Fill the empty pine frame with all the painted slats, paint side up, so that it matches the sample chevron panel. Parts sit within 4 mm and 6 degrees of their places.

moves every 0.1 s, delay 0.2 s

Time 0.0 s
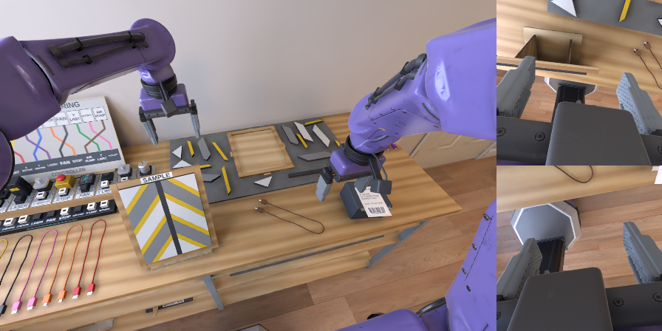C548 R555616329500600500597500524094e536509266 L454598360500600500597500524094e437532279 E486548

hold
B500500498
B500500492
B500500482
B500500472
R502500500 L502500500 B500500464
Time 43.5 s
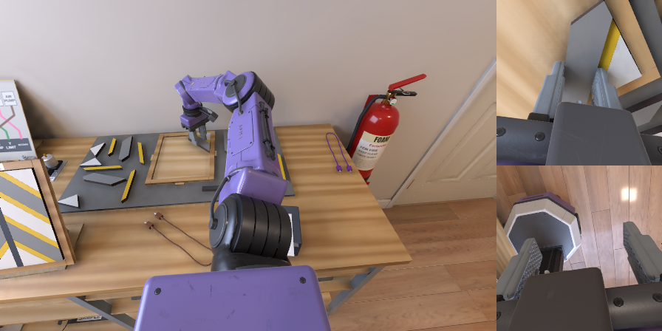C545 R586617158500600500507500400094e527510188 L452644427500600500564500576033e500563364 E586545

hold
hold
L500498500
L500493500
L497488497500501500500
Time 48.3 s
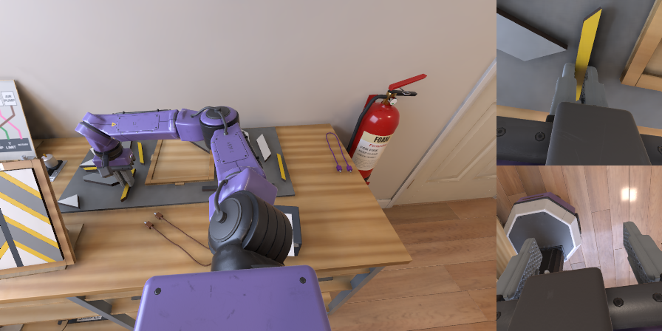C545 R586617158500600500507500400094e527510188 L400644373500600500599500511012e484582363 E586545

L526487524500488499500
L539490536500483500500
L549492546500479500500e538475505
L553492549500478500500
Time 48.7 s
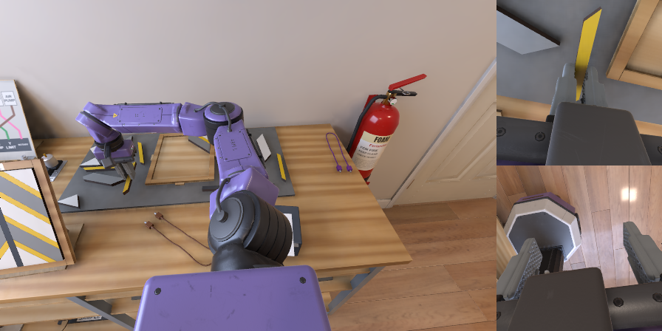C545 R586617158500600500507500400094e527510188 L404638376500600500598500517012e487579364 E586545

L554494550500477500500
L554497550500477500500
L554499550500477500500
L554502550500477499500
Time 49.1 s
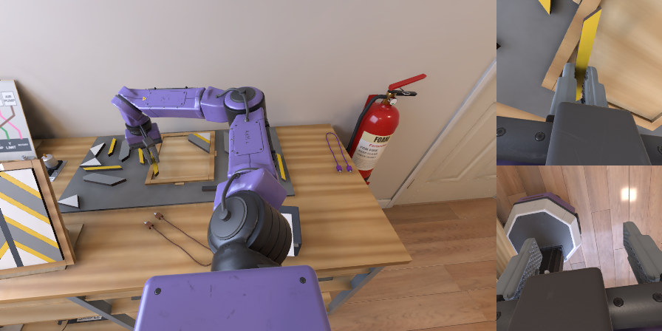C545 R586617158500600500507500400094e527510188 L422636393500600500591500542012e500571365 E586545

L551505548500478499500
L546507543500480499500
L535507533500484500500
L524506522501489500500
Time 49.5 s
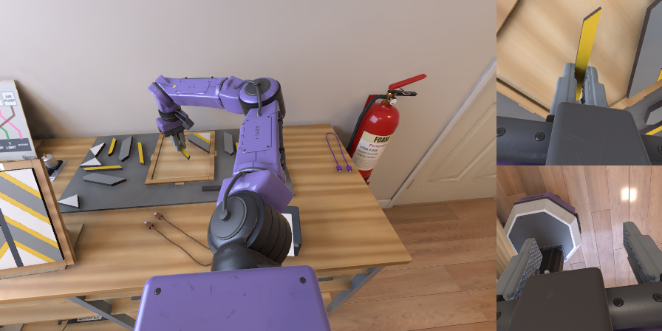C545 R586617158500600500507500400094e527510188 L440636410500600500576500565012e508566364 E586545

L512504511
L505501504
hold
hold
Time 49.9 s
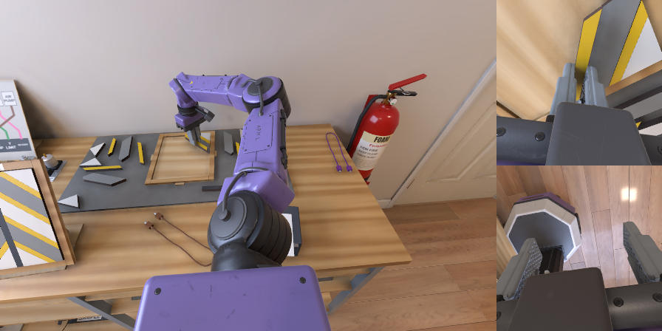C545 R586617158500600500507500400094e527510188 L450639419500600500565500576012e510565363 E586545

L500500500
L500501500
L500504500
L500508499
L500510499
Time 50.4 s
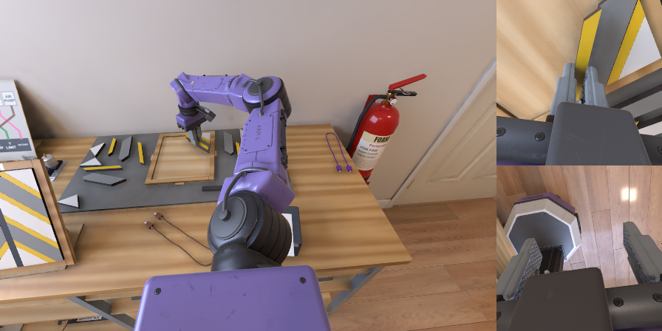C545 R586617158500600500507500400094e527510188 L451639420500600500564500576012e510565363 E586545

L500509500
L500507500
L500506500
L500505499
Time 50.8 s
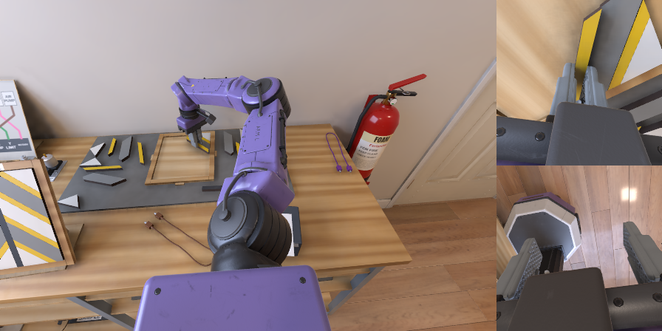C545 R586617158500600500507500400094e527510188 L451642419500600500565500576012e510566363 E586545

L500505500
L501503501
L502502502
L502500501500499500500
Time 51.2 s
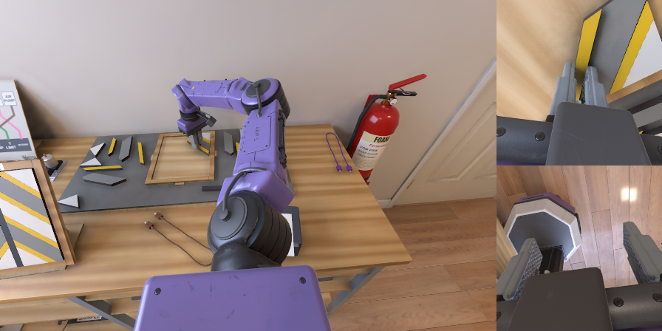C545 R586617158500600500507500400094e527510188 L451644419500600500565500576012e510567364 E586545

hold
hold
hold
L501500500500500500507
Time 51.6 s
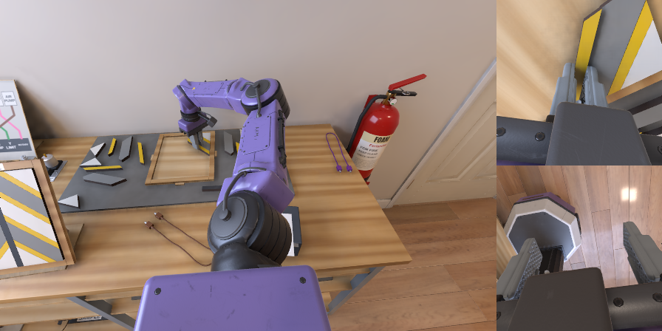C545 R586617158500600500507500400094e527510188 L451644420500600500564500577012e510567364 E586545

hold
hold
hold
L499498500
L499493500
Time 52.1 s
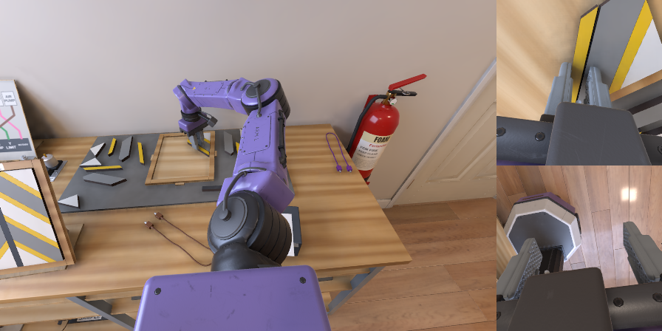C545 R586617158500600500507500400094e527510188 L452644420500600500564500577019e510567364 E586545

L503488500500501500500
L511485500500503500500
L525486500500508500540
L542489501500513500540
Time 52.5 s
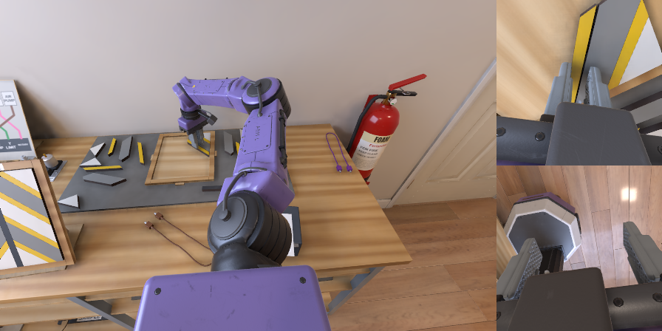C545 R586617158500600500507500400094e527510188 L452642420500600500564500576019e510566363 E586545

L556492501500517500530
L564492501499519500500e541486484
L568493501499520500500e541489482
L569495501499520500500e539491481
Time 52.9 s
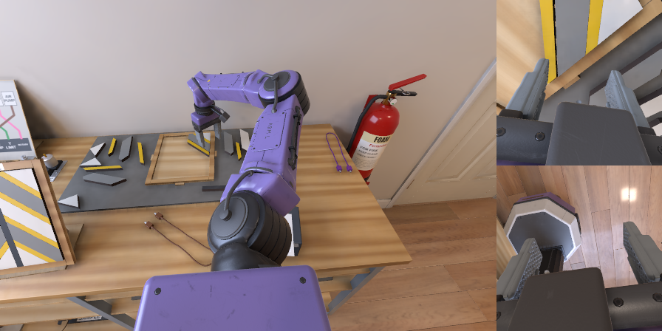C545 R586617158500600500507500400094e527510188 L467638420500600501575499566066e519561361 E586545

L569498501500520499500e536493480
L569501501500520499500
L566504501500520500500
L563507501499519500500
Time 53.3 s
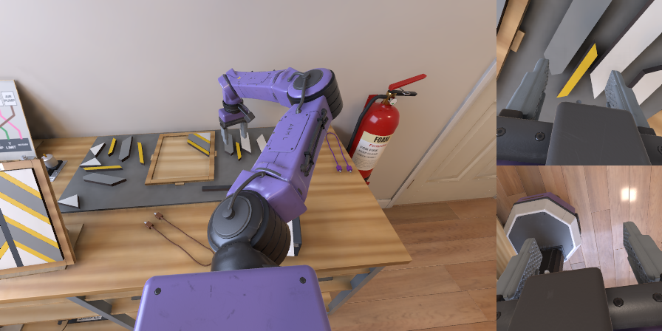C545 R586617158500600500507500400094e527510188 L490636421500600500589500545066e533557354 E586545

L552508501499515500500e519503488
L538507500499511499500
L523505500500507499500
hold
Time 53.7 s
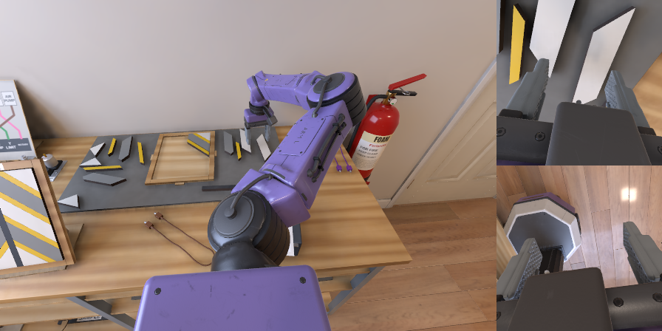C545 R586617158500600500507500400094e527510188 L511639421500600500597500525066e542557348 E586545

hold
hold
L500505500500500500480
L499511500
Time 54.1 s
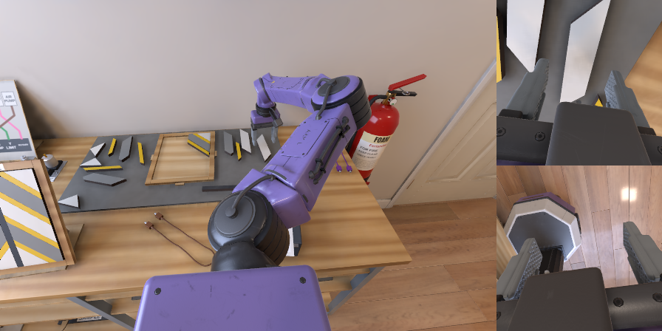C545 R586617158500600500507500400094e527510188 L515640421500600500598500521066e544558347 E586545

L500515500
L500514500
L500511500
L500507500
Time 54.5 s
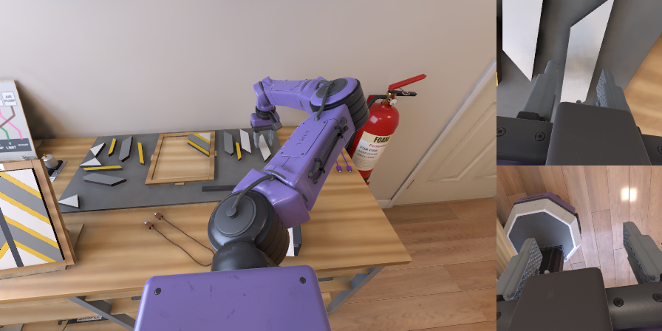C545 R586617158500600500507500400094e527510188 L515644421500600500598500521046e544559348 E586545

L500504500
L500502500
hold
hold
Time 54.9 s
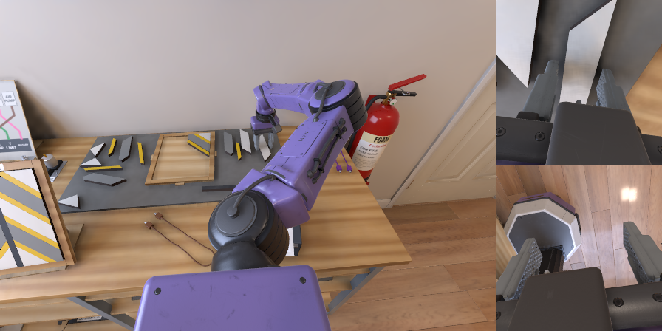C545 R586617158500600500507500400094e527510188 L515646421500600500598500521046e544560348 E586545

L500500500500500500485
hold
hold
hold
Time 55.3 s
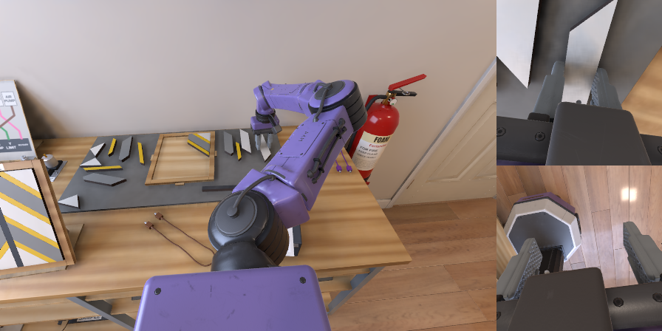C545 R586617158500600500507500400094e527510188 L515646421500600500598500521033e544561348 E586545

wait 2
L500497500
L500493500
L500487500
L499483499500499500500e502494496
L493481498500497500500e500494498
L484483497500495500500
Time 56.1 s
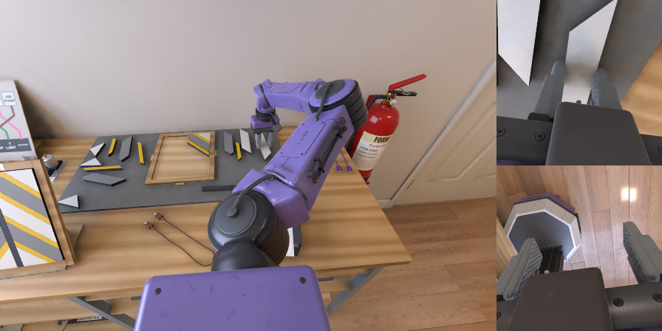C545 R586617158500600500507500400094e527510188 L515644421500600500598500521033e544560348 E586545

L467487495500490500500
L451491492500486500500
L438492490500482500500e481496512
L433492490500480500500e477499515
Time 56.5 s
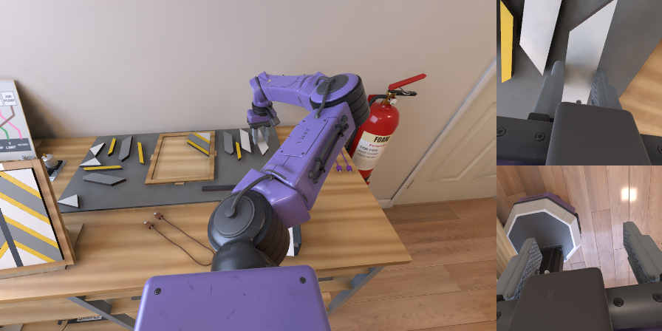C545 R586617158500600500507500400094e527510188 L510638420500600500596500527033e543557347 E586545

L431493490500480500500e475502516
L431496490500480500500e471504517
L431500489500480500500e468507518
L432503489500480500500
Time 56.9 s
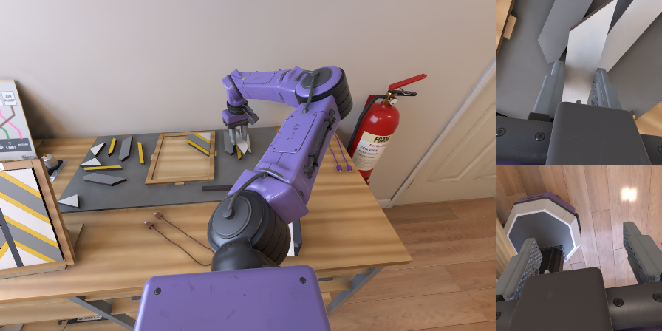C545 R586617158500600500507500400094e527510188 L488636417501600500588499548033e535556352 E586545

L435506489500481501500
L441508491500483501500
L455508493500487501500
L470506495500491500500
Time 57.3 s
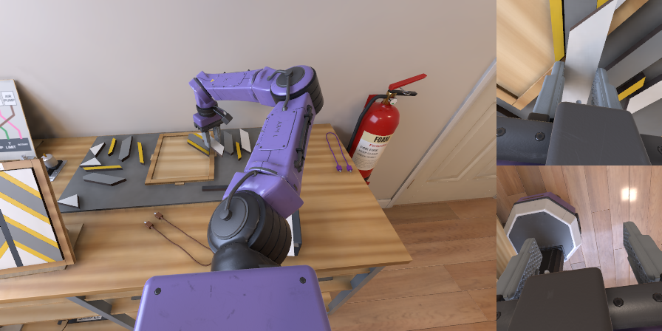C545 R586617158500600500507500400094e527510188 L464636413501600500574499567033e523558359 E586545

L485503497500495500500
hold
hold
hold
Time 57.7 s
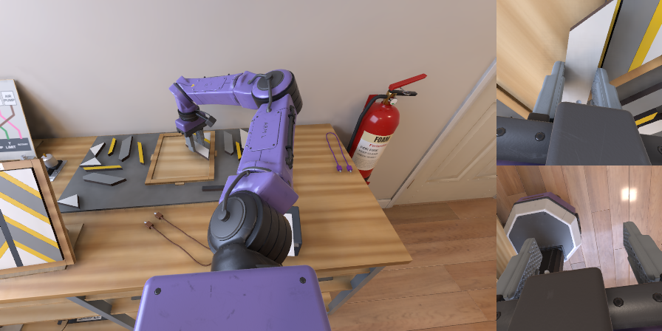C545 R586617158500600500507500400094e527510188 L452639411501600500565500576033e515561362 E586545

L500504501
L500508501
L499510500
L499509500
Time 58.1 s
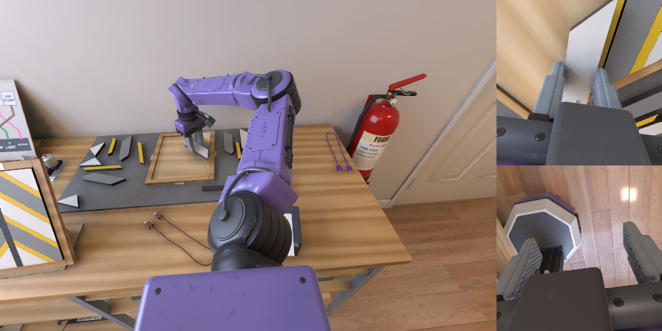C545 R586617158500600500507500400094e527510188 L451639411501600500564500577033e515561362 E586545

L500507500
L501506500
L500505500
L500505500
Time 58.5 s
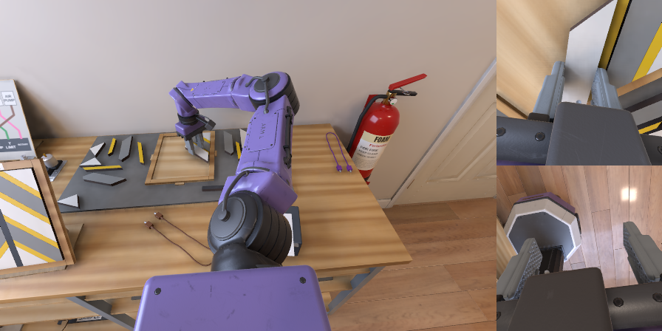C545 R586617158500600500507500400094e527510188 L451642412501600500564500577033e514562362 E586545

L501503500
L503502500
hold
hold
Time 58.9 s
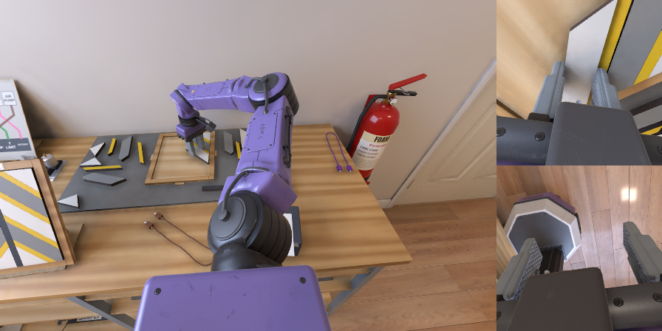C545 R586617158500600500507500400094e527510188 L451644412501600500564500577033e514563362 E586545

L501500500500501500500
hold
hold
hold
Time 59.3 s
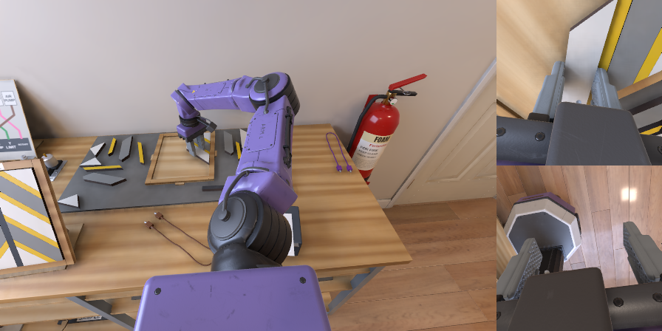C545 R586617158500600500507500400094e527510188 L452644412500600500565500576033e514563362 E586545

L500500500500500500507
hold
hold
hold
L500500500
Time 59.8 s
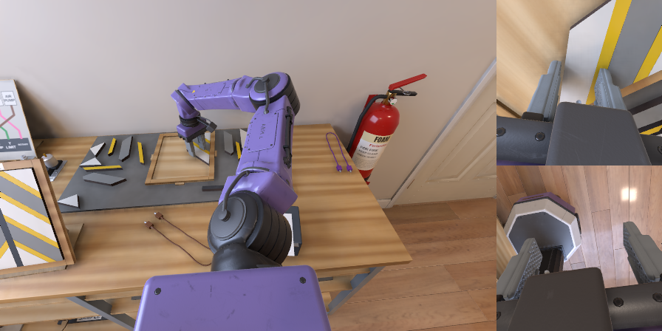C545 R586617158500600500507500400094e527510188 L452644412500600500565500576040e514563362 E586545

L500496500
L500490500
L500485500
L500484500500500500505
L500486500
L500489500
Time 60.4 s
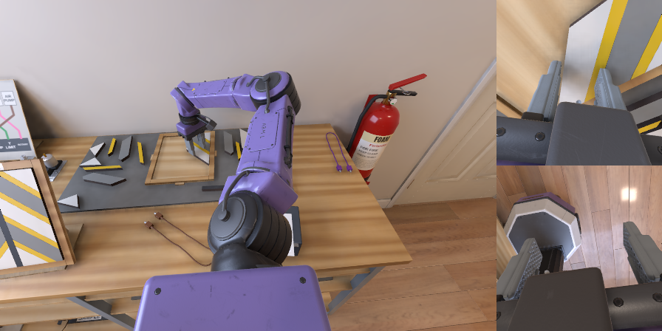C545 R586617158500600500507500400094e527510188 L452641412500600500565500576040e515562362 E586545

hold
hold
hold
hold
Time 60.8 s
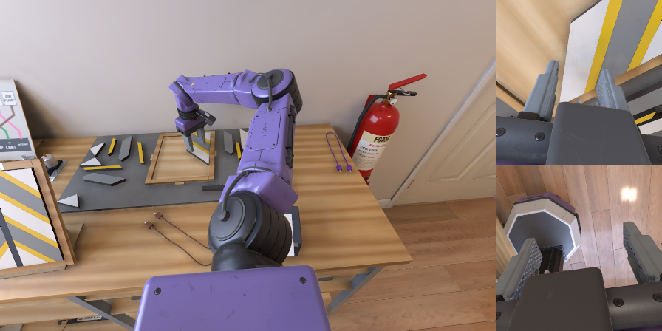C545 R586617158500600500507500400094e527510188 L452637412500600500565500576045e515561361 E586545

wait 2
B497500500
B490500500
B479500500
B467500501
